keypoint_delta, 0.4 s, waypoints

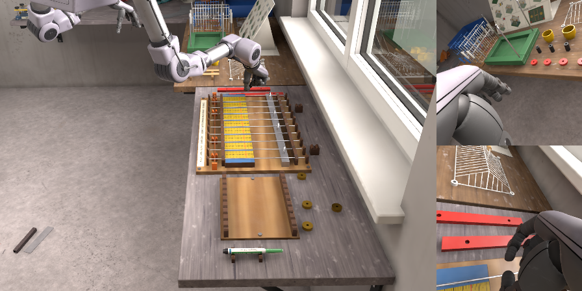R 117 695 1517, -16 99 3, 56 6 82, 4, tips 15 32 109, 22 60 110, 5 44 74, -11 40 66, -27 38 59. L -425 553 1902, 0 100 0, -63 0 -77, 96, tips 15 12 123, 26 -105 124, 5 -106 125, -16 -106 122, -40 -102 103. Base. Camera 743, -1 53 85, 100 1 0

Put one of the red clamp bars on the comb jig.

R501460500497500496502501503t500500500i500500500m500500500r500500500l500500499 L500500500t500500500i500500500m500500500 B500500500
